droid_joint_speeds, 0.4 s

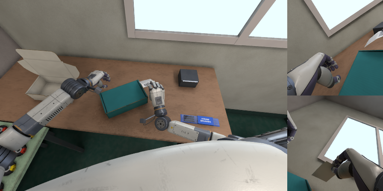R joints 4 31 -51 95 -105 -61 127, 524 -154 163, 96 1 -26, 26 -2 96, 0, tips 15 42 124, 21 52 126, 4 54 125, -12 47 121, -28 49 109. L joints 40 38 -59 94 37 -32 27, 613 82 149, 23 -28 -93, -82 46 -34, 22, tips 15 -29 124, 21 -65 125, 4 -66 125, -12 -66 121, -27 -68 109. Torso joints 771. Base. Head -14 57. Camera 118 -17 719, 52 -13 -84, -24 -97 0

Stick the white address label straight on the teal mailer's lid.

[0.19, -0.36, -0.23, -0.22, -0.15, 0.12, -0.03, 1.00, 0.000, 0.000, 0.000, 0.000, 0.000, 0.000, 0.000, 0.000, 0.000, 0.000, 0.000, 0.000, 0.000, 0.000, 0.000, 0.00, 0.00, 0.00, 0.00, 0.00, 0.00, 0.00, 0.77, 0.000, 0.000, 0.000, 0.000, 0.000, 0.000, 0.000, 0.000, 0.000, 0.000, 0.000, 0.000, 0.000, 0.000, 0.000, 0.000, 0.000, 0.000, 0.000, 0.00, 0.00]
